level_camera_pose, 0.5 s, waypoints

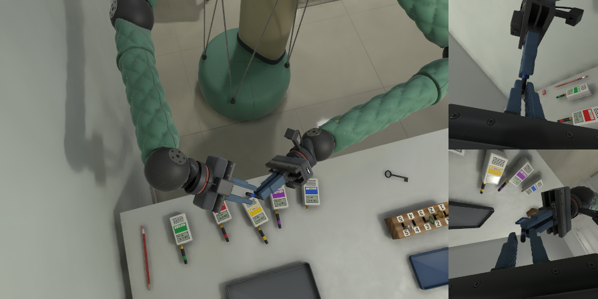R 57 704 132, 80 59 -12, 31 -22 93, 22. L 90 723 137, -74 -18 -65, -50 78 36, 8. Camera 923, 0 95 32, 100 0 0
R514676283580559488531478593022 L523681284426482435450578536008

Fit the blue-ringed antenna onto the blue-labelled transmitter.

R515676283580559488531478593000 L523681284426482435450578536000
